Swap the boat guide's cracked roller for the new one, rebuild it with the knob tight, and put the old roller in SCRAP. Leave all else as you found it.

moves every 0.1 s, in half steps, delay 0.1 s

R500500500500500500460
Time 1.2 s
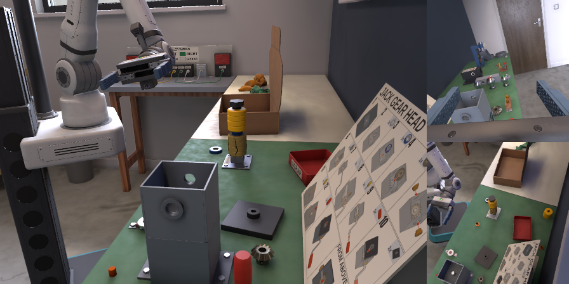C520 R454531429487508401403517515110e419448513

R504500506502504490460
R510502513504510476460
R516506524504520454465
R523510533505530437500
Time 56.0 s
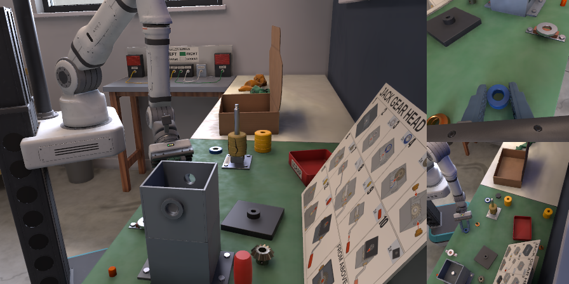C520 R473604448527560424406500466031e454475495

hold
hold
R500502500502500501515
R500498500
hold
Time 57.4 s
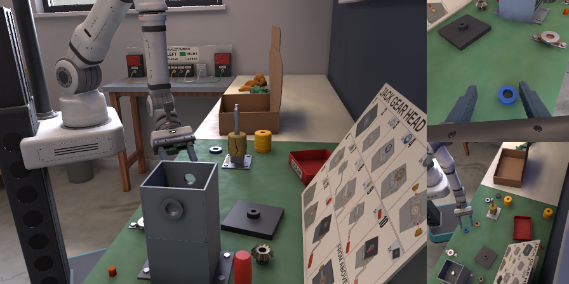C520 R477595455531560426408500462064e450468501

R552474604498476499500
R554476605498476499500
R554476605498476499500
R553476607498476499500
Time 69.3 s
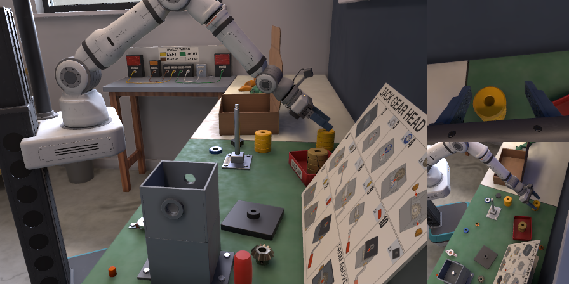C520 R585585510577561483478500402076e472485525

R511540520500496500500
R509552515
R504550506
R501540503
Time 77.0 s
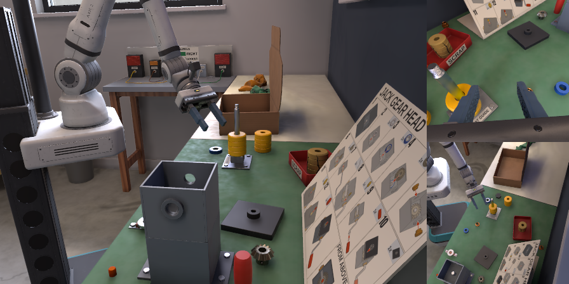C520 R495575481547560436420500441054e434452525

R433554418499524502500
R434554420497524501500
R437550424498524499500
R443546430500522500500
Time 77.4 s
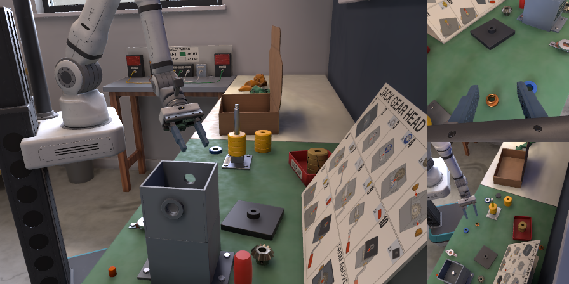C520 R481585464536561429411500455054e441458513

R459534448500516500500
R474522469500510500500
R487510486
hold
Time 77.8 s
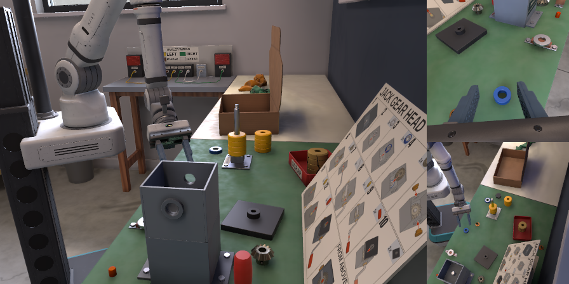C520 R472592453527560425406500466054e446464503

hold
hold
R504512495500500500494
R505524487
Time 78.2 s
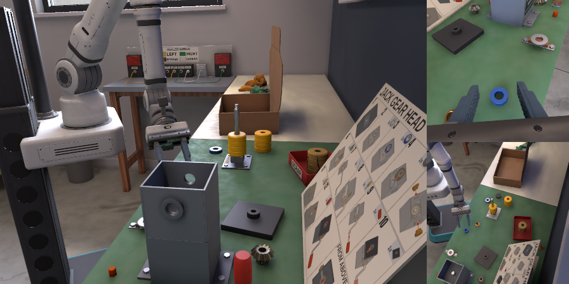C520 R472593453527560425406500467054e446464502

R508540482
R507548479
R505542487
R502528494
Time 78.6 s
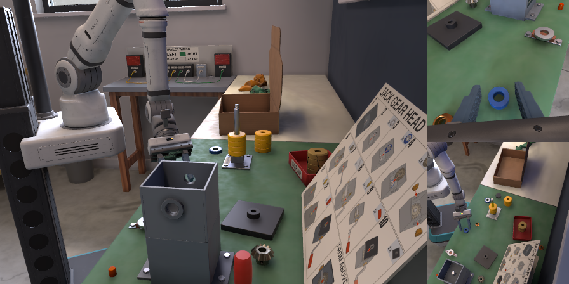C520 R473601449527560425406500467048e451471497

R500512500
hold
hold
R500498500500500500460
R500500500500500500460
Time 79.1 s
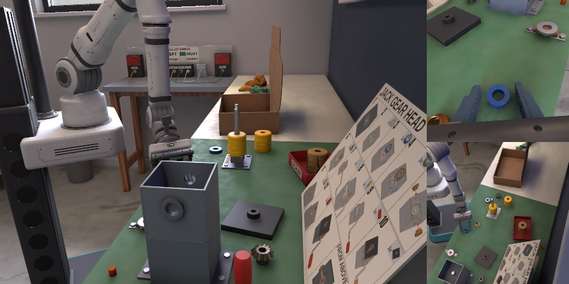C520 R473604449527560425406500467048e454475495

R500502500500500500460
R500502500500500500462
R500500500
hold
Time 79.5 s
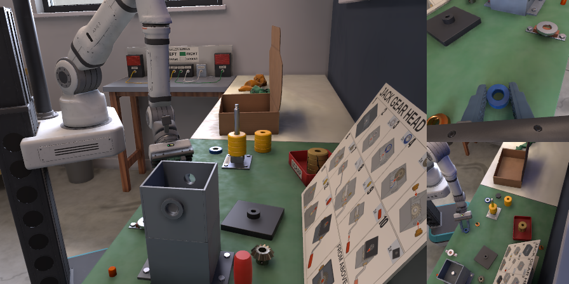C520 R473604449527560425406500467032e454475495

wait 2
R501474503
R508448508500498500500
R522428525500492500500
R538426540500486500500
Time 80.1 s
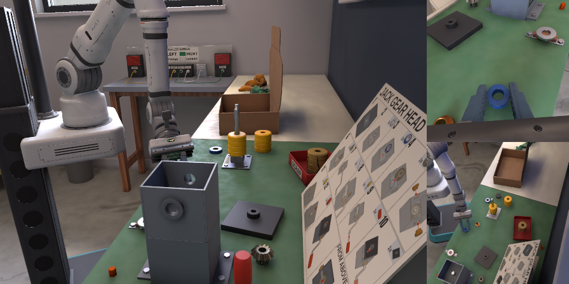C520 R474599449527560425406500466031e450470497

R550424551500482500500
R552424557500480500500
R554424557500480500500
R556424558500480500500
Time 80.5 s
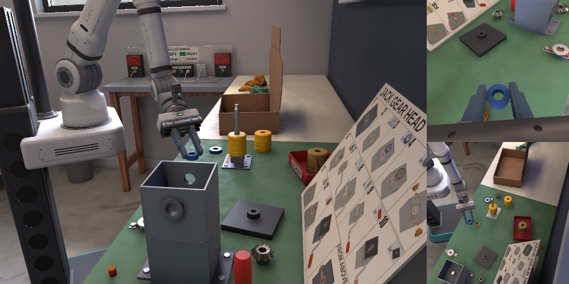C520 R483583459536560429411500455031e440458511

R558424559500480500500
R556426558500480500500
R557428556500480500500
R558432559500480500500
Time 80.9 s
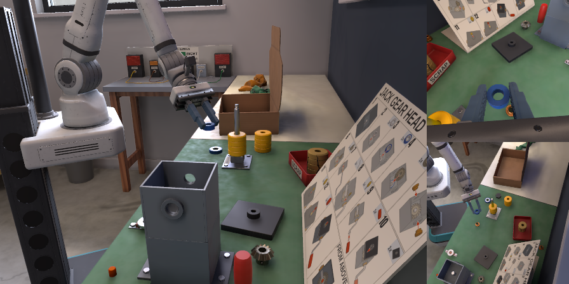C520 R495568471545560434418500443031e427449522

R564446566500480500500
R565462568500482500500
R559480562500484500500
R547492548501486498500
